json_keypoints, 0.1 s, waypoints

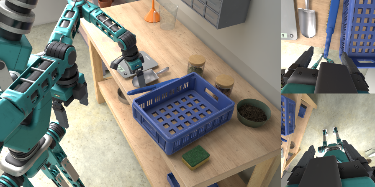R 284 12 354, 0 0 -100, 0 -100 0, 94. L 273 466 149, 13 16 -98, 76 -64 0, 94. Camera 741 -476 1008, -32 67 -67, 90 43 0
{"right": {"points": [283.4, 11.8, 474.2, 283.7, 69.0, 354.3, 283.5, -45.0, 354.1]}, "left": {"points": [257.1, 446.4, 266.2, 316.7, 429.1, 148.7, 229.5, 502.5, 149.0]}}

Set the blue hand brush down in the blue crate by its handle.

{"right": {"points": [283.7, 12.2, 474.1, 284.0, 69.4, 354.2, 283.7, -44.6, 354.0]}, "left": {"points": [265.5, 459.4, 225.5, 307.8, 456.1, 107.9, 254.5, 501.2, 108.2]}}
